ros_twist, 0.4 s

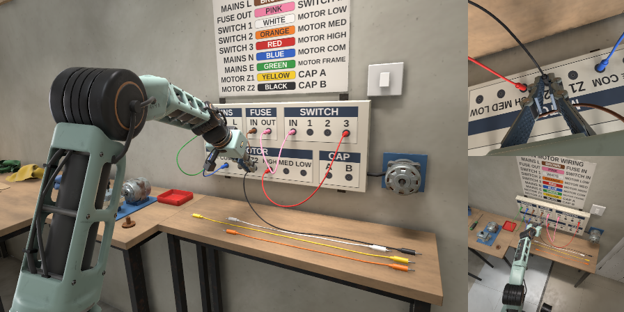R 716 79 156, 77 -1 -64, 2 100 1, 11. Base. Camera -86 -352 412, 83 50 -23, 50 -86 -6

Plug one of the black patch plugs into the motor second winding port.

twist: {linear: {x: 0.038, y: 0.000, z: 0.000}, angular: {x: -0.01, y: -0.04, z: 0.00}}
gripper: {position: 0.000}
cmd_vel: {linear: {x: 0.000, y: 0.000}, angular: {z: 0.000}}
